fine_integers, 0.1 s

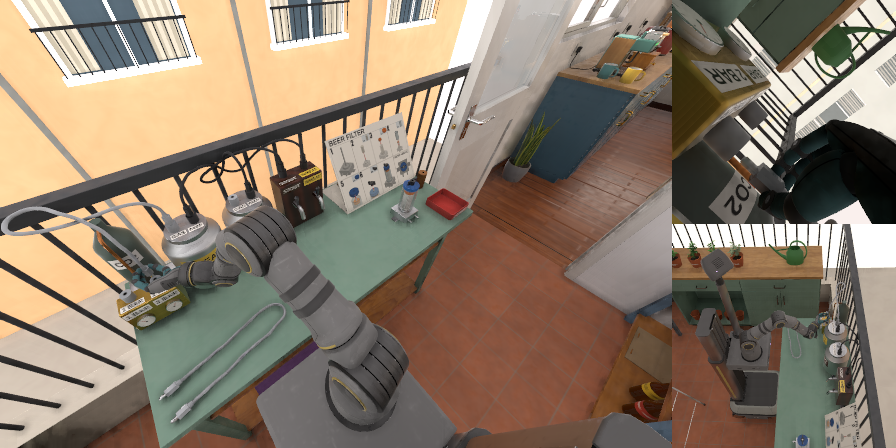R 589 285 931, 94 34 0, -34 94 0, 11, tips 13 25 104, 18 50 105, 3 49 105. Base. Camera 3 111 1490, 54 -42 -73, -61 -79 0
58859,28508,93114,-2755,15506,2716,1138,1327,2542,10411,1804,5028,10518,294,4852,10482,0,0,0

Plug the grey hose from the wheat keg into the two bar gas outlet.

58844,28404,93066,-2759,15522,2715,13,1431,3893,9993,1733,4074,10164,332,4363,10280,0,1,0
